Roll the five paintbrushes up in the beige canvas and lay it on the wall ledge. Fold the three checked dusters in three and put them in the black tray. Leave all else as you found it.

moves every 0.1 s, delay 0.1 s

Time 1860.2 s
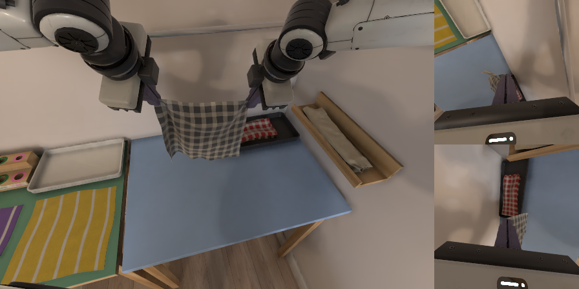C548 R523579360490584554514555417002e590503280 L464568346496581559508441581002e392518292 E508548

R512499513505502493500 L509517509502485499500
R511499512505503493500 L508516509502486499500
R510499511505503493500 L507515509502487499500
R508499509505502494500 L506512507501489500500
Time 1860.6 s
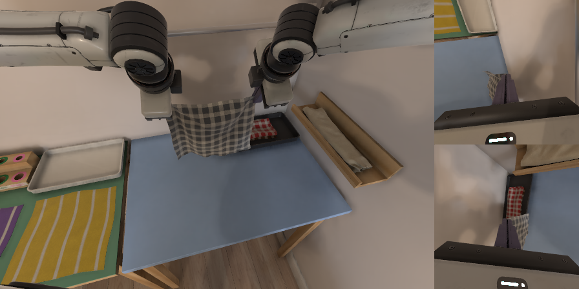C548 R529579365501580560517559421002e586502281 L468575350483579559490439579002e403519300 E508548

R507500507503501496500 L505508505501492500500
R504500504502500498500 L503505503501495499500
R501500502501500499500 L501503501
hold
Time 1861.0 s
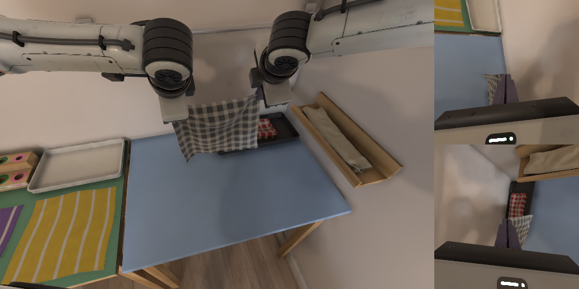C548 R531579368505577563519562424002e584502282 L469579352477578558481438576002e410521304 E508548

hold
hold
hold
hold
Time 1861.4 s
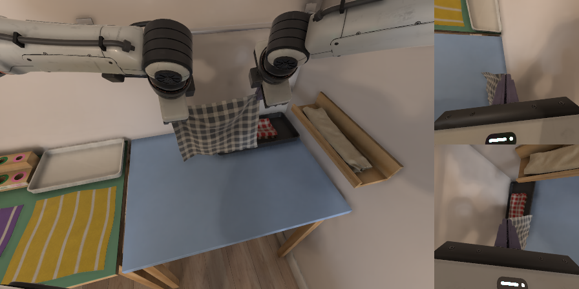C548 R531579368506577563519562424002e583502282 L469579352477578558481438576002e410521304 E508548

hold
hold
hold
hold
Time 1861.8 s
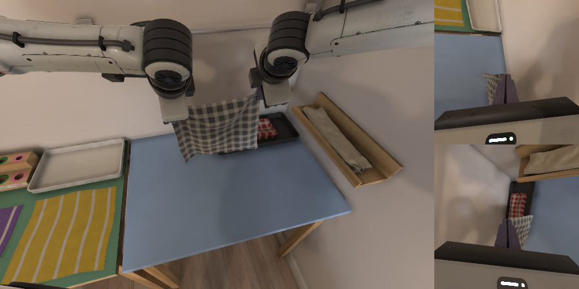C548 R531579368506577563519562423002e583502282 L469579352478578558481438576002e410521304 E508548

hold
hold
hold
hold
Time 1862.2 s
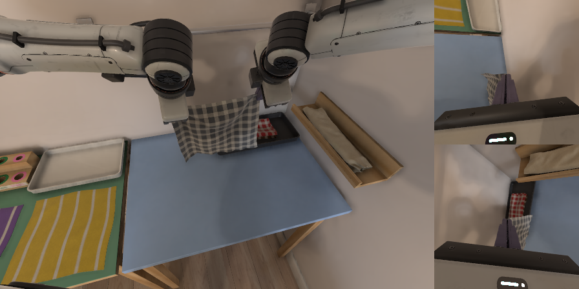C548 R531579368506577563519562423002e583502282 L469579352478578558481438576002e410521304 E508548

hold
hold
hold
hold
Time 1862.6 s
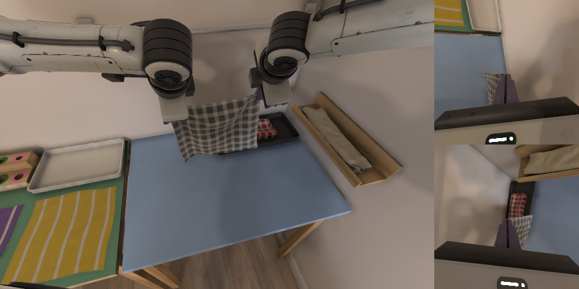C548 R531579368506577563519562423002e583502282 L469579352478578558481438576002e410521304 E508548

hold
hold
hold
hold
hold
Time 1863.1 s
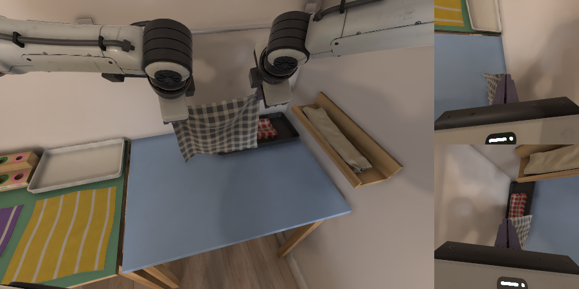C548 R531579368506577563519562423002e583502282 L469579352478578558481438576002e410521304 E508548

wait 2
R500501500 L500501501
R500503501 L499503502
R500506503 L498506503
R500508505 L498509505499500500500
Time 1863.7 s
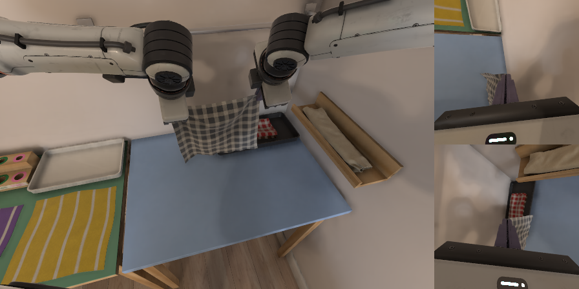C548 R531579368506577563519562424002e583502282 L469580353477578558481438576002e410522304 E508548

R500511506499500500500 L498511506
R501512506 L498512506499500500500
R501511505 L498511504
R500511503499500499500 L498510503499500500500
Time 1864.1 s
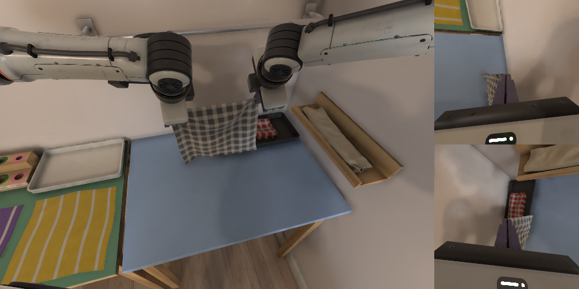C548 R531584371506578562519561423002e582505284 L468584355477579556481440577002e410524304 E508548

R500510500e495502502 L499510500
R501509497498500500500 L500510497498500500500
R502507494498500500500 L502508494498500499500
R503507491498500500500 L503506492498500499500
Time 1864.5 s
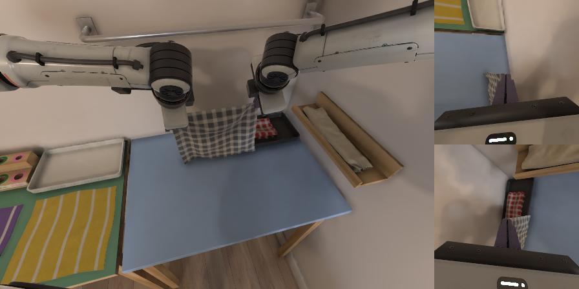C548 R531588370506579561519559421002e581506285 L468588355477581555481441579002e410526304 E508548

R503506489498500499500 L502505489498500500500
R503505488498500499500 L503505487498500500500
R503504486 L503504486498499499500
R503504486498500500500 L503504486498499499500
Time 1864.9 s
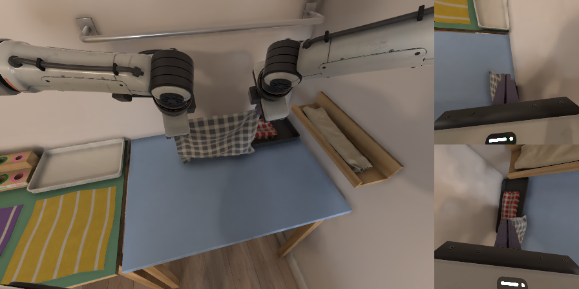C548 R533591365507581559520556420002e583506284 L469591350478582553481443580002e410527304 E508548

R504504486 L504504486498500500500
R503504486498500499500 L504505486498500500500
R503506487498500499500 L503506487498500500500e502499501
R503507488498500500500 L503507488498500499500
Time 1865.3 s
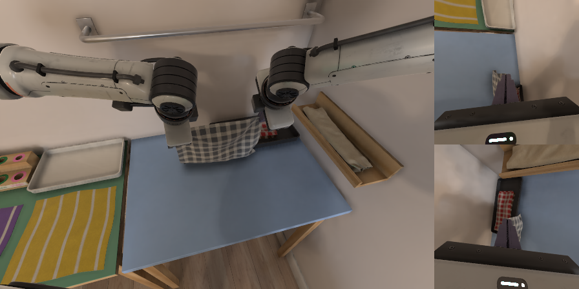C548 R534593359508582557520554419002e585505283 L471593344478584550480446582002e411528305 E508548

R503509489498500500500 L503508489498500499500
R503510489497500499500 L502510489497500500500
R503509489497500499500e499499500 L502510489497500500500
R502509489498500499500 L503510489498500499500
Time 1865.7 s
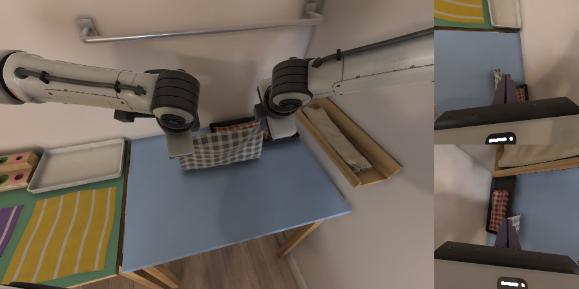C548 R535597354508584554521551417002e587506283 L472597339479585547480449583002e411529305 E508548

R502509489498500499500 L503509489498500499500
R503510489497500500500 L503509489497500499500
R503510489497500500500 L503510489
R503510489 L503509489498500500500
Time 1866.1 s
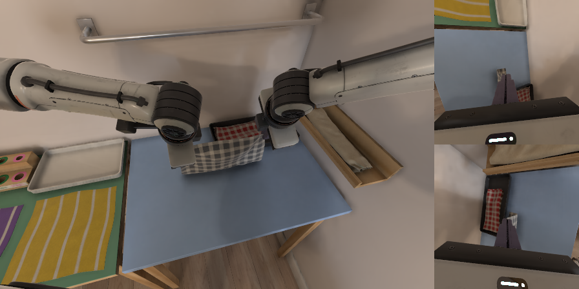C548 R537601349509586551521548415002e587506283 L473601334480587544479452585002e412531306 E508548

R503509489498500499500 L502509489497500500500
R503509489497500499500 L502509489497500499500
R502510489497500499500 L503510489498500499500
R502510489498500499500 L503510489498500499500
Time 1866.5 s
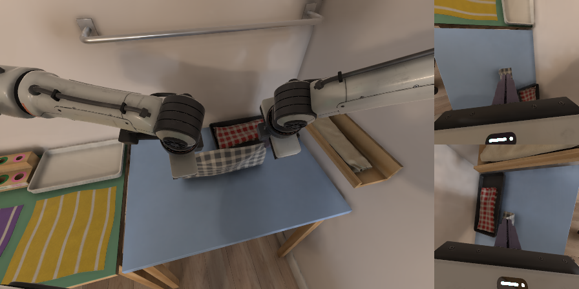C548 R538605344510587548521545413002e589507283 L474605329481589541479455587002e413534306 E508548

R503509489498500500500 L503509489498500500500
R503509489497500500500 L502509489497500500500
R503510489497500499500e504507501 L502509489497500499500
R503510489498500499500e507512501 L503510489498500499500
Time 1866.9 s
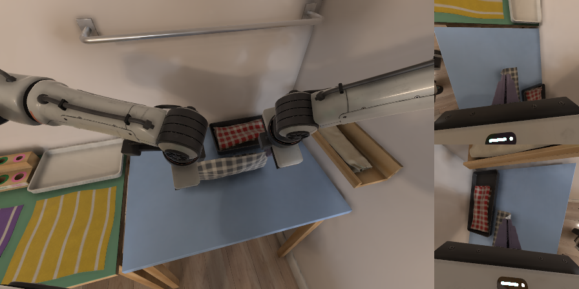C548 R539609339510589545522542412002e589509283 L475609324481590538479458588002e414536306 E508548

R502510490498500500500e506511501 L503510490498500499500
R503510490497500500500 L503511490497500499500
R502511490497500499500 L502511490497500500500
R502512491498500499500 L502511490497500500500
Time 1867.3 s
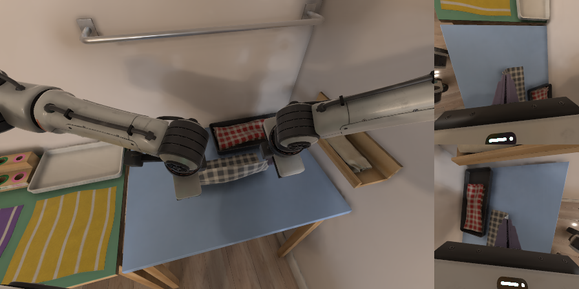C548 R540614335511590541522538410002e592513283 L476614320482592535478462590002e415539307 E508548

R502511491498500499500 L502511491497500499500
R502511490497500499500 L502511491
R502511490497500499500 L502511490498500499500
R503511490497500500500 L503511490497500499500e503505500
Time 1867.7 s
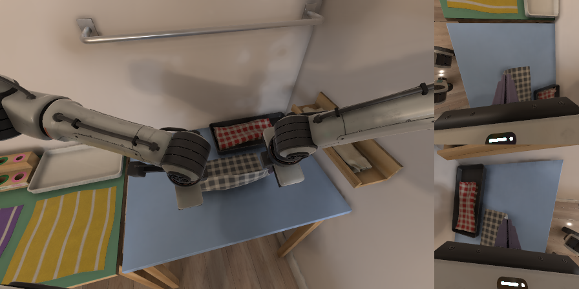C548 R541619331513592538522535409002e592515284 L477619315483593532478465591002e416542307 E508548

R502511490498500500500 L503511491497500499500e503505500
R502512490498500500500e504511501 L502512491497500499500e503504501
R502512490497500499500e507517500 L502512490e503506500
R503511491497500499500 L502510490498500500500
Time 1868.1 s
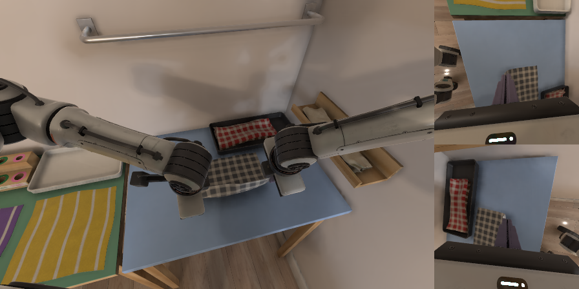C548 R542624326513593535523531408002e593519284 L479624311484595528478469592002e417544307 E508548

R503511491497500499500 L502511490497500500500
R502511490 L502511491497500499500
R502511490498500499500 L502511491497500499500
R503511491497500500500 L503511490498500499500
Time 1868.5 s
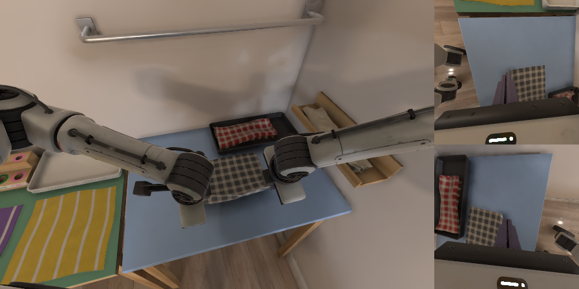C548 R543629322514594531523528407002e594523285 L479629307485596524477472593002e418548307 E508548

R502510492498500500500 L503511491498500499500
R502510492498500500500 L502510492
R502510492 L502509492499500500500
R502510492499500499500e503512500 L502510492498500500500
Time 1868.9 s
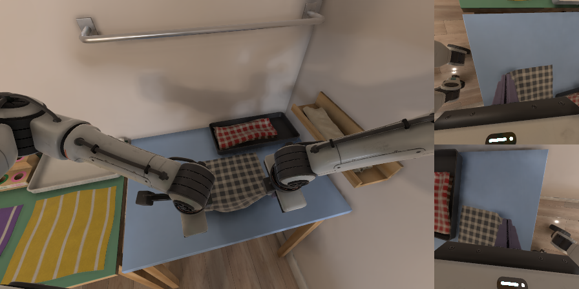C548 R544633318514595528523525406002e594526285 L480633303485596522477475594002e419551306 E508548

R502510492499500499500e505515499 L502510492
R502510493499500500500e506512498 L502510493499500499500
R502510493499500500500e503509499 L501510493
R501509493e501507500 L501509493499500500500
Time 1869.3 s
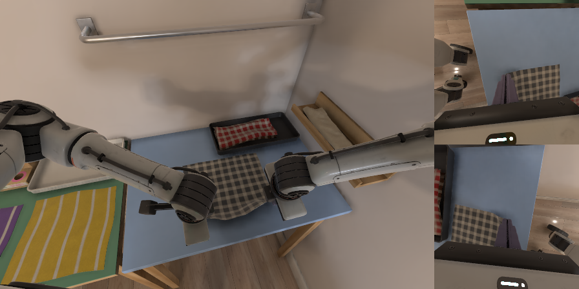C548 R545638315515595527523523406002e596531284 L481638300486597520477477595002e421554306 E508548

R501509494 L502509494499500500500
R501510495499500500500 L501510495
R501509496 L501509496
R501507497 L501507497
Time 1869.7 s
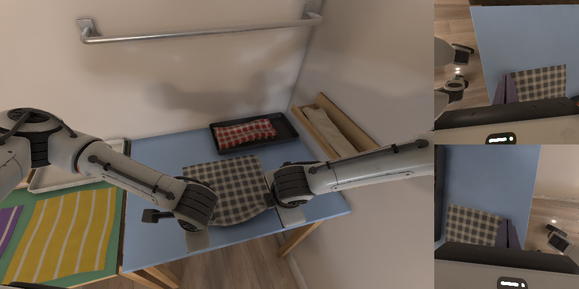C548 R544644314515595526524522405002e595536286 L481644298486597519477478595002e421559306 E508548

R501505498 L501505498
R500503499 L500503498
hold
hold
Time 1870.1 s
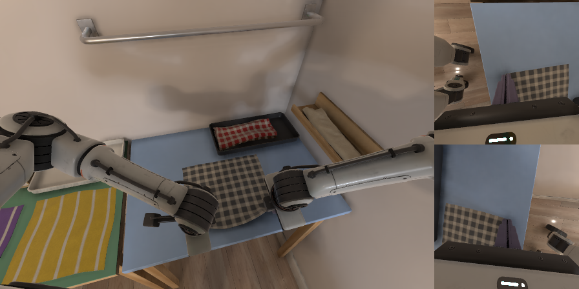C548 R545646313515595526524522405002e595538286 L481646297486597519476478595002e422560306 E508548

hold
hold
R500500500500500500510 L500500500500500500510
R500500499
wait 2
R501500500
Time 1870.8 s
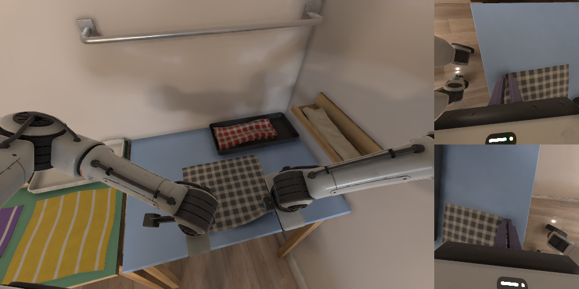C548 R545646313515595526524522405012e595538286 L481646297486597519476478595012e422560306 E508548

hold
hold
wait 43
R500500500500500500511 L500499500500500500511
R500499500
